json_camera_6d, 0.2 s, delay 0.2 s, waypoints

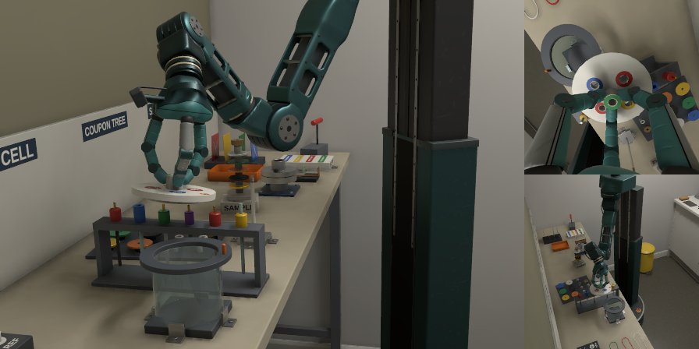R -140 3 990, -11 99 9, -34 -13 93, 20, tips 0 -18 151, 17 10 151, -16 9 151. Base. Camera 423, -3 -97 -23
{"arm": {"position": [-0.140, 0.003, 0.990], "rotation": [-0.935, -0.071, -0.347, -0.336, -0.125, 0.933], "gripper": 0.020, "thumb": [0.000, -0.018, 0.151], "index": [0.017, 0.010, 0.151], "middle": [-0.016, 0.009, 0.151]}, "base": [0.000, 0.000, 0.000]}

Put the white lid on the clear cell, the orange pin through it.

{"arm": {"position": [-0.136, 0.004, 0.984], "rotation": [-0.932, -0.048, -0.359, -0.351, -0.123, 0.928], "gripper": 0.005, "thumb": [0.000, 0.000, 0.141], "index": [-0.008, -0.005, 0.135], "middle": [0.008, -0.004, 0.136]}, "base": [0.001, 0.000, -0.001]}
